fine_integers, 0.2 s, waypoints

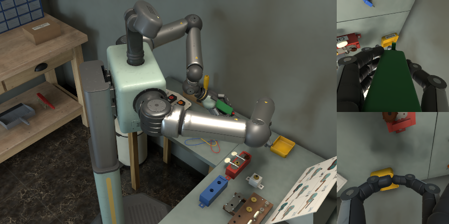R 636 -116 113, 29 16 -95, -36 93 5, 0, tips 0 -10 129, 23 102 129, 0 6 131, -23 103 129. L 504 44 214, 76 -23 -60, 60 60 53, 36, tips 0 27 144, 23 -24 146, 0 -27 146, -23 -24 146. Base. Camera -156 -1132 1346, 22 72 -66, 96 -28 2
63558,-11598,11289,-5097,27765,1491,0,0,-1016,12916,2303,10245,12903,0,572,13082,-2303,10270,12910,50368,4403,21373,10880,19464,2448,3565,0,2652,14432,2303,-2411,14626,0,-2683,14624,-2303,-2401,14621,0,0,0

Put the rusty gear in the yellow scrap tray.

62459,-11803,11289,-5230,27881,1468,1072,0,-1616,12916,2303,10221,12890,0,1472,13082,-2303,10220,12890,50368,4403,21373,10889,19482,2447,2105,0,-534,13037,2303,-749,14123,0,-797,14122,-2303,-746,14122,55,19,4
